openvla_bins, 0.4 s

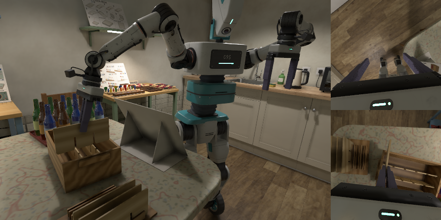R -313 70 736, -22 97 10, -69 -23 69, 4. L 472 -99 819, -4 96 28, -92 8 -39, 128. Base. Camera 1250, 4 -96 -28

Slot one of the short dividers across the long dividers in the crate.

87 110 187 127 133 129 1 128 128 128 128 128 128 255 128 128 128
